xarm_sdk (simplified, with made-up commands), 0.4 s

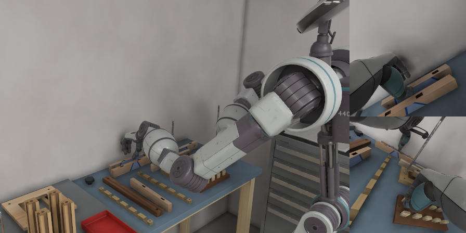R 517 73 42, 10 0 -100, 97 -24 9, 0, tips 21 44 153, 25 66 155, 8 54 91. L 898 154 66, 26 0 -97, -97 2 -26, 30, tips 21 -33 153, 30 -84 154, 6 -83 154. Base. Camera -468 1262 894, 65 -68 -33, -72 -70 3
right.set_servo_cartesian([516.9, 73.1, 42.3, 174.6, -1.6, 76.0])
right.set_gripper_position(0)
right.move_thumb(21.1, 44.0, 153.1)
right.move_index(25.1, 65.6, 155.4)
right.move_middle(8.5, 54.3, 91.2)
left.set_servo_cartesian([897.8, 154.4, 66.1, -165.0, 0.2, -91.1])
left.set_gripper_position(217)
left.move_thumb(21.4, -32.6, 152.9)
left.move_index(29.6, -83.6, 154.4)
left.move_middle(5.6, -83.3, 154.1)
base.move(0.0, 0.0, 0.0)

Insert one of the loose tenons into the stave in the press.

right.set_servo_cartesian([517.9, 72.0, 61.3, 174.6, -1.5, 76.0])
right.move_thumb(26.6, 85.9, 133.4)
right.move_index(32.7, 27.7, 133.2)
right.move_middle(8.5, 53.8, 84.9)
left.set_servo_cartesian([897.8, 154.4, 66.2, -165.0, 0.2, -91.1])
left.set_gripper_position(218)
left.move_thumb(20.7, -32.1, 152.9)
left.move_index(29.6, -84.0, 154.4)
left.move_middle(5.6, -83.4, 154.1)
